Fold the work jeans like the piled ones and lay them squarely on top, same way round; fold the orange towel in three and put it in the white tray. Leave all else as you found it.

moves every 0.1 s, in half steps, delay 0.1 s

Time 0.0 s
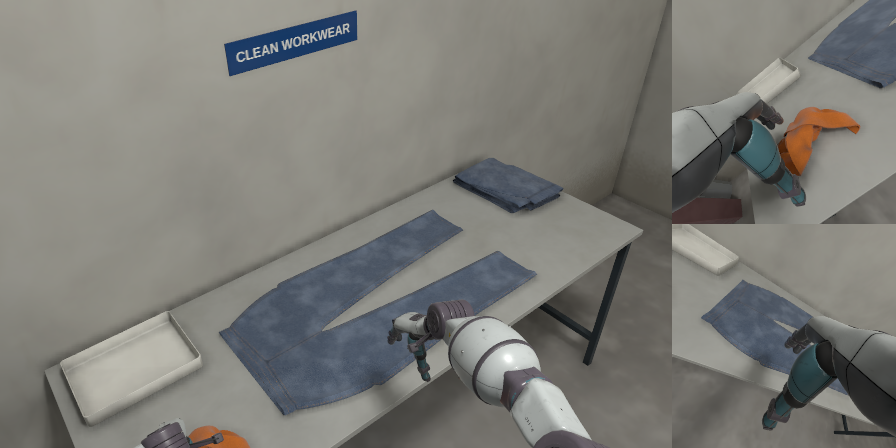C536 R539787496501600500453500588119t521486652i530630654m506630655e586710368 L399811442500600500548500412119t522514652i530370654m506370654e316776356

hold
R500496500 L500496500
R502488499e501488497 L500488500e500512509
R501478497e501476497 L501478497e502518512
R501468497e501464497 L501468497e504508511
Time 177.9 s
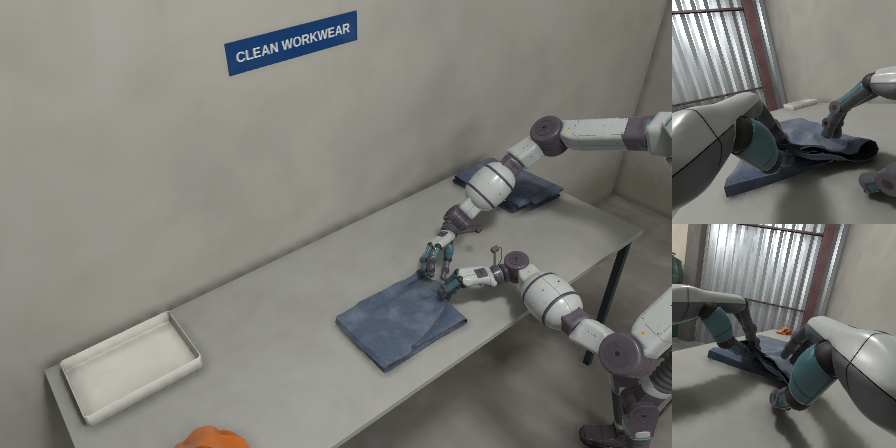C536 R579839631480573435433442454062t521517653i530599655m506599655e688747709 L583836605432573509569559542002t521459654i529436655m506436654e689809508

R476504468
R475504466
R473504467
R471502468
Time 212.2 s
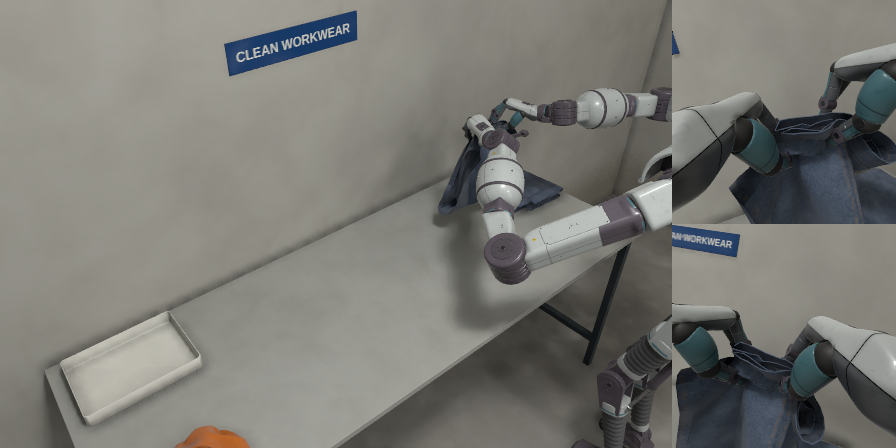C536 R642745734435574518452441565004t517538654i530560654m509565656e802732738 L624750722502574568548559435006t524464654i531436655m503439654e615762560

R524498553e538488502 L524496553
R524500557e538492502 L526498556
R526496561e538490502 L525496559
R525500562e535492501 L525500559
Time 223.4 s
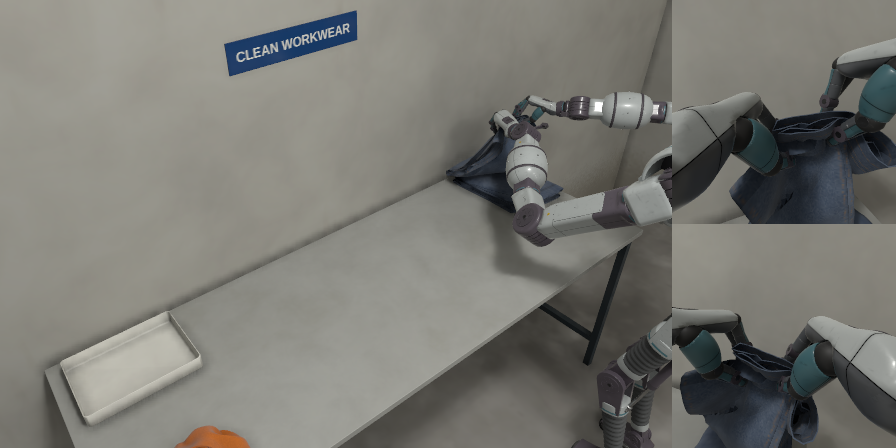C536 R684771803434573518452441565004t516538654i530560654m509565656e838741732 L665776792502573568548559435006t524464654i531436655m503439654e656781628

R474450537 L475454534e488456532
R474450537500502500500 L475452534502502499500
R472448536e462446518 L475448534
R472448536e460442519 L474448532
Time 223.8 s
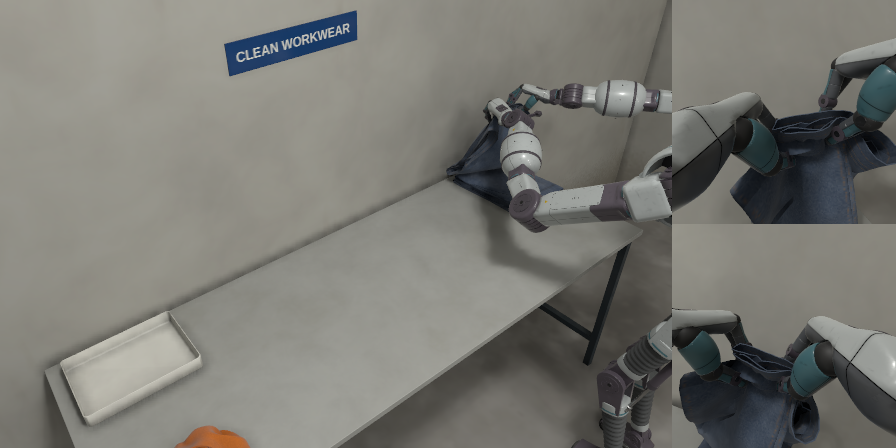C536 R678761811434573518452441565004t516538654i530560654m509565656e831731736 L659767800503573568548559435006t524464654i531436655m503439654e654772635

R473448538e458446516 L473450535
R473460538 L473462535
R471468539 L474468537500502500500
R471478539 L473478535
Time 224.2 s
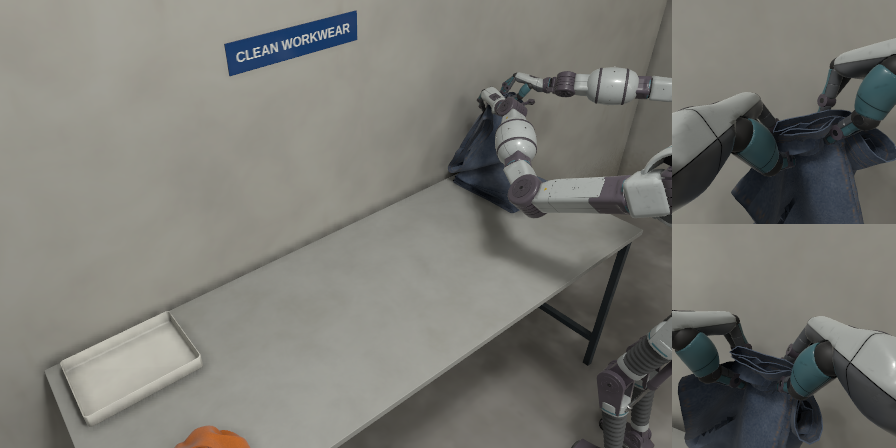C536 R672752819434573518453441565004t516538654i530560654m509565656e822720739 L653759807503573568547559434006t524464654i531436655m503439654e654761641

R473490538 L475490534
R473492535 L477492533
R478494530 L479492528
R482498526 L483494523
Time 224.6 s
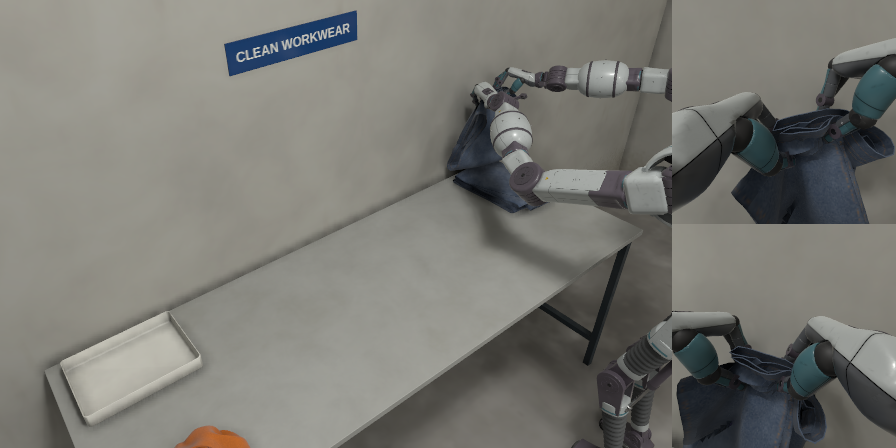C536 R667751827434573518452441565004t516538654i530560654m509565656e812713741 L648757815503573568547559434006t524464654i531436655m503439654e656755647

R484498520500502500500 L487496518
R486496517 L487496514
R491498509 L491496509
R497496506 L496496505
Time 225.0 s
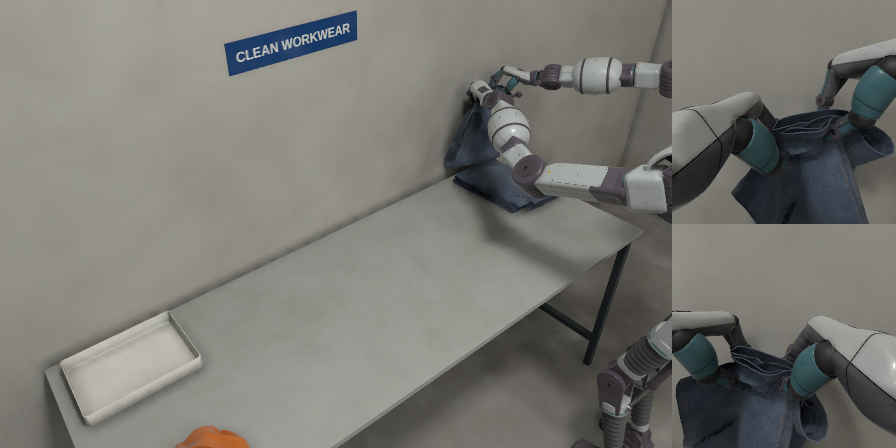C536 R664751830434573518453441566004t516538654i530560654m509565656e805709741 L645757818503573568547559434006t524464654i531436655m503439654e658751650

R499498503
hold
hold
hold
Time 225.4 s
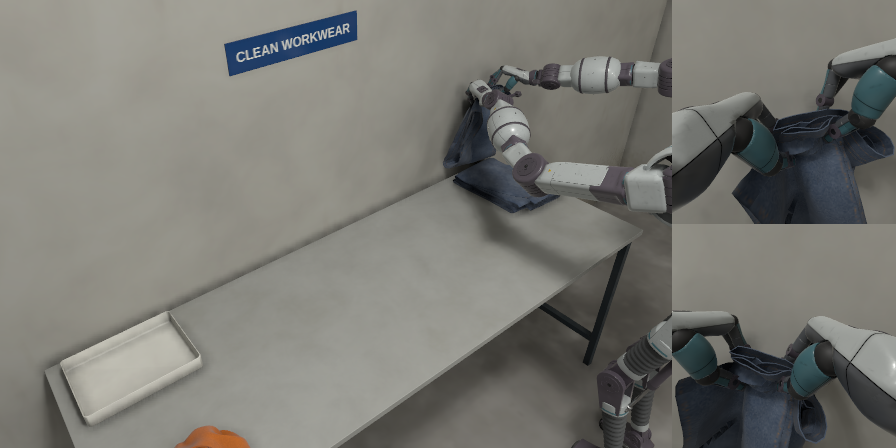C536 R664750831434573518453441566004t516538654i530560654m509565656e805708741 L645757818503573568547559434006t524464654i531436655m503439654e659751651

hold
hold
hold
hold
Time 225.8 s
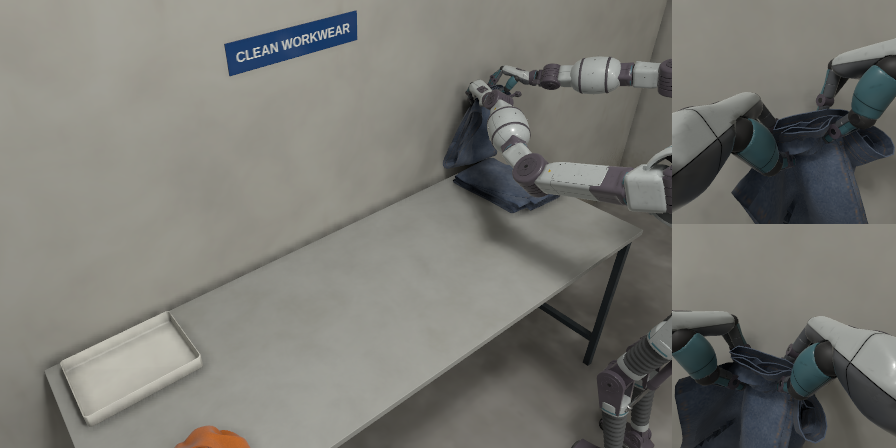C536 R664751831434573518453441566004t516538654i530560654m509565656e805708741 L645757818503573568547559434006t524464654i531436655m503439654e659751651

hold
hold
hold
hold
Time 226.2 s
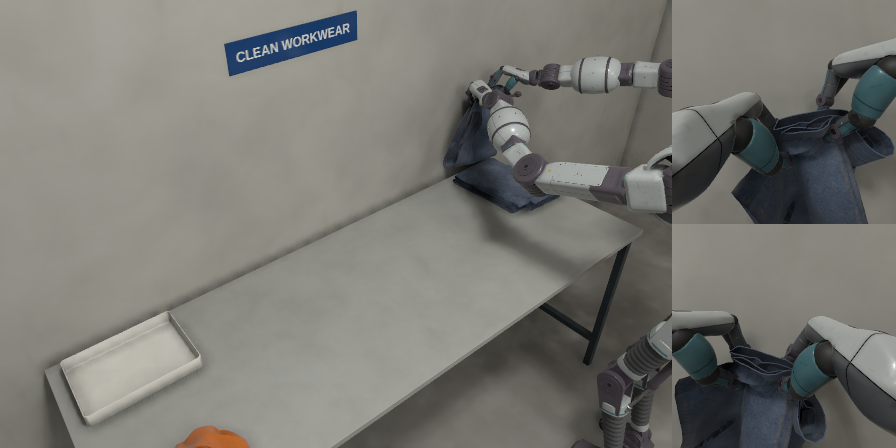C536 R664751831434573518453441566004t516538654i530560654m509565656e805708741 L645757818503573568547559434006t524464654i531436655m503439654e659751651

hold
hold
hold
hold
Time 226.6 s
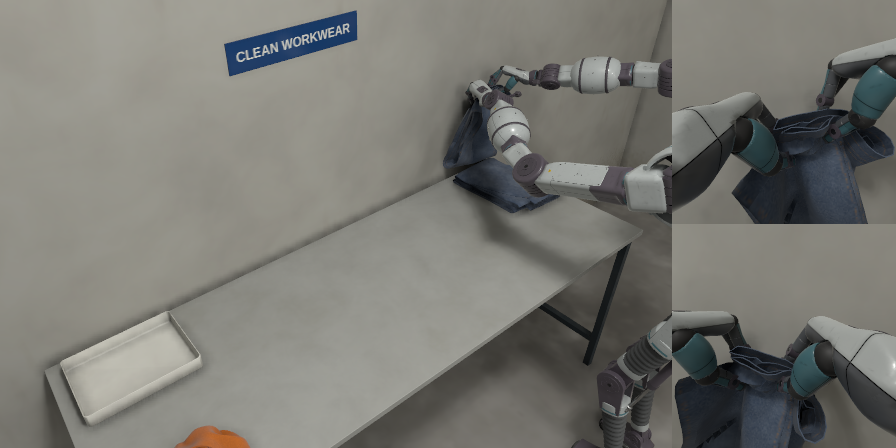C536 R664751831434573518453441566004t516538654i530560654m509565656e805709741 L645757818503573568547559434006t524464654i531436655m503439654e659751651

hold
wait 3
R499500498 L502498499
R499502498 L502502499
R500508500 L502506499
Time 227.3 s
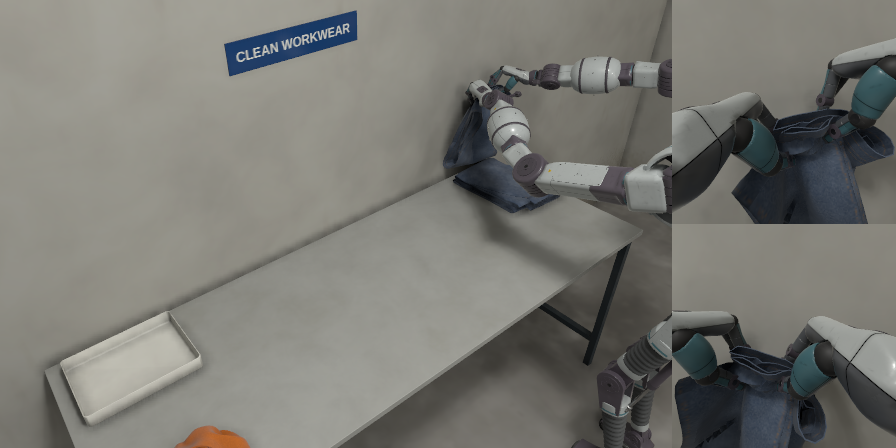C536 R663751831434573518453441566004t516538654i530560654m509565656e804709741 L645758818503573568547559434006t524464654i531436655m503439654e659751651

R500512500 L500510500
R500516500 L500514500e497502499
R500520500 L499518498
R502526499 L501524497
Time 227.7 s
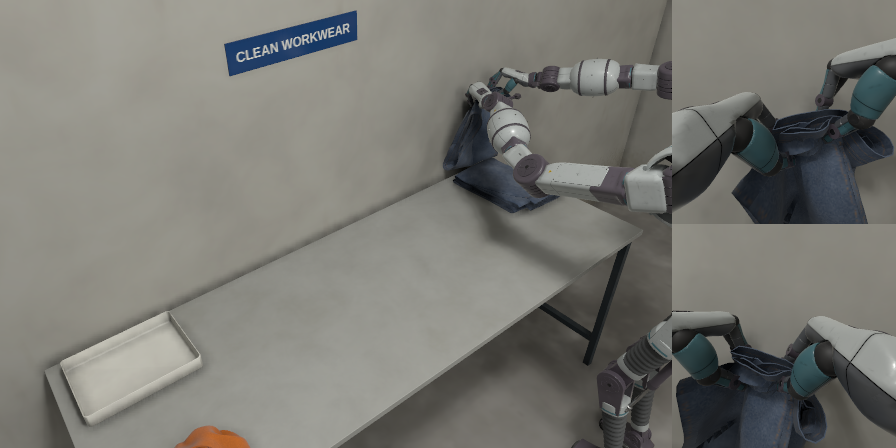C536 R663754831434573518453441566004t516538654i530560654m509565656e804712741 L645761819503573568547559434006t524464654i531436655m503439654e659752650

R503528494 L503526496
R510528485 L509526488
R518526474 L515524478
R525520466 L521520468
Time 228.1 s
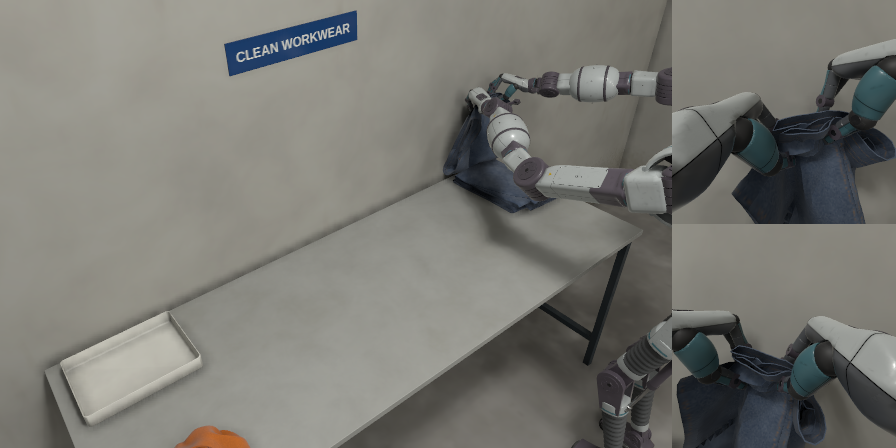C536 R665761829435573518453442566004t516538654i530560654m509565656e808721740 L646767817503573568547559434006t524464654i531436655m503439654e659757648

R529514461 L525514462
R530512459 L528514460500500500500
R530514459 L526516461
R530518459 L527516462e492536468
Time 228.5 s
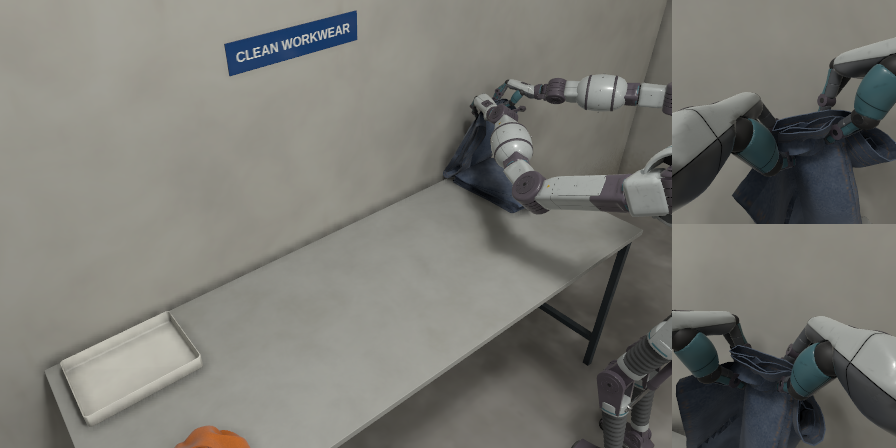C536 R670764822435573518453441566004t516538654i530560654m509565656e816730739 L650770811503573568547559435006t524464654i531436655m503439654e658765643

R529516461501498502500 L526514463500500500500e493534470
R529516461 L527516462e495534471
R529516461 L528518464500498500500e498534471
R529518461 L527520465e501534472
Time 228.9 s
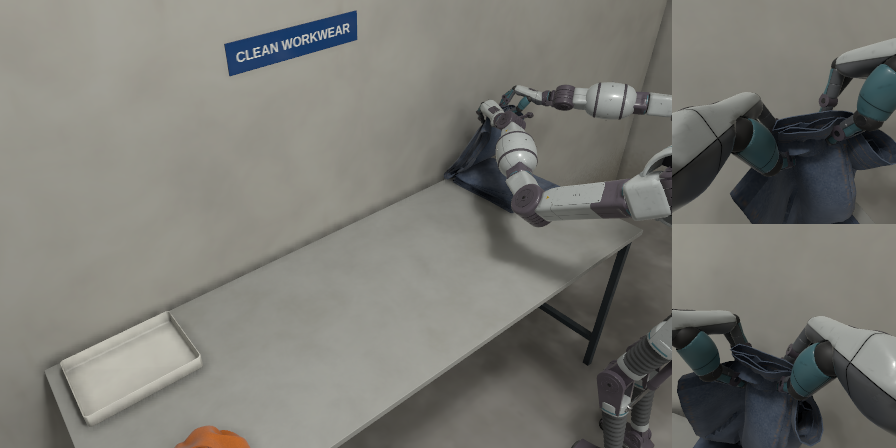C536 R676769813434573518453441566004t516538654i530560654m509565656e828740735 L657775802503573568548559435006t524464654i531436655m503439654e657775635

R527520462 L525520466
R528524464500498500500 L522522465
R527522465 L525522466
R527524465 L523524467
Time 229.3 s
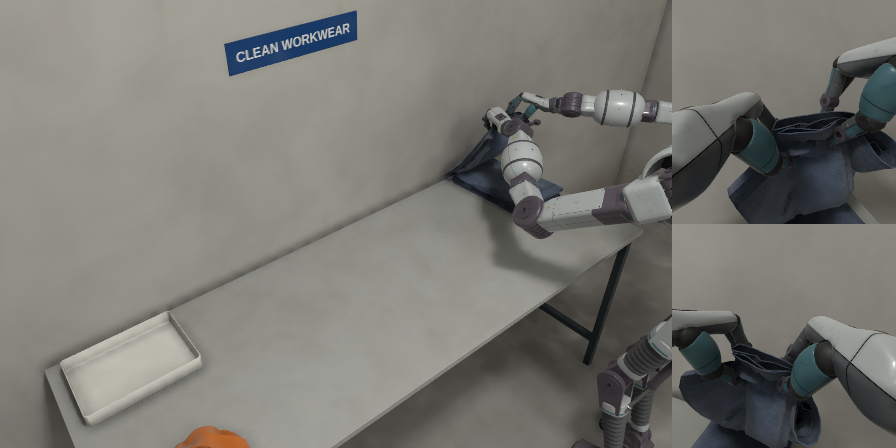C536 R681773807434573518452441565004t516538654i530560654m509565656e834745732 L662779796502573568548559435006t524464654i531436655m503439654e658780630

R527528465 L523526467
R525528466e530520484 L522526470
R522526470e526518486 L519524472
R520524473 L518522474
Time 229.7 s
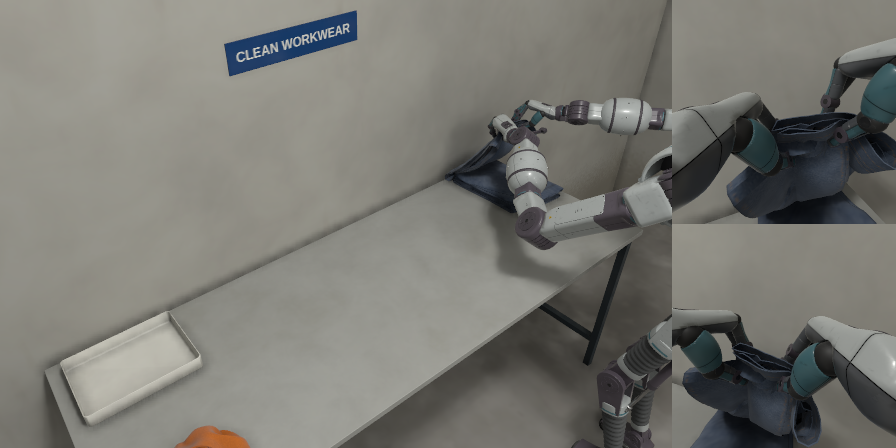C536 R686779800434573518452441565004t516538654i530560654m509565656e840750729 L667784789502573568548559435006t524464654i531436655m503439654e660787624

R517524477 L515522478
R515518481 L513518482
R513514482 L512514484e500508487
R510512485 L510514485
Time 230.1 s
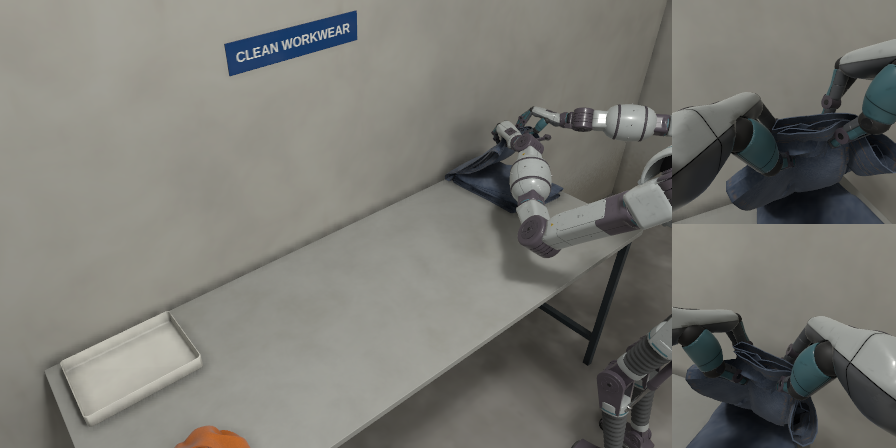C536 R690784795434573518452441565004t516538654i530560654m509565656e845755725 L670790785502573568548559435006t524464654i531436655m503439654e661792619

R508510489 L506510490
R507506492 L503506494
L502502495
R503498496
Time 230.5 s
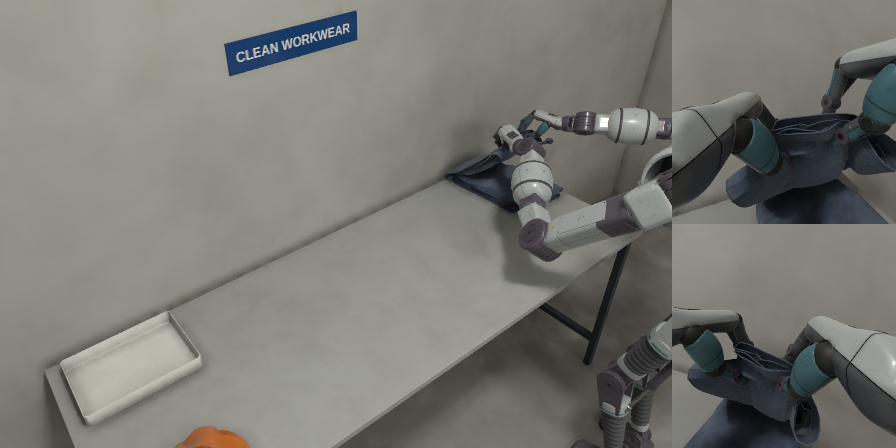C536 R691787793434573518452441565004t516538654i530560654m509565656e846757724 L671792783502573568548559435006t524464654i531436655m503439654e661793618

L501498497
hold
hold
hold
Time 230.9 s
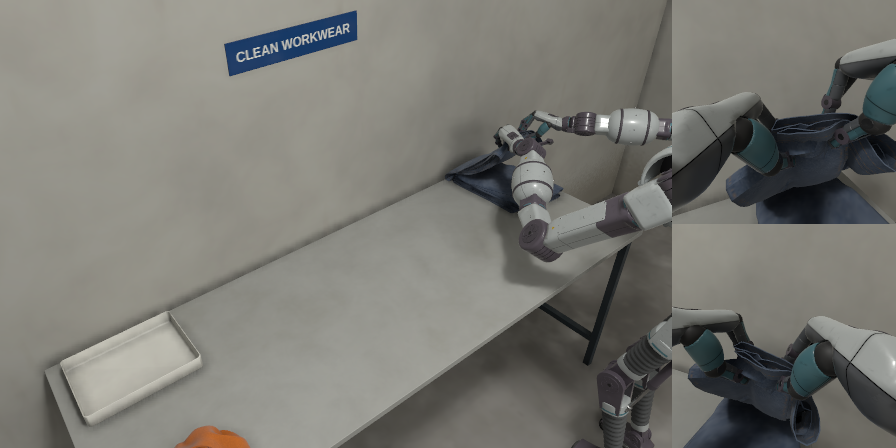C536 R692787792434573518452441565004t516538654i530560654m509565656e846757724 L671792783502573568548559435006t524464654i531436655m503439654e662794618

hold
R504498498 L503498496
R504502495 L503500494
R509506491 L506506490
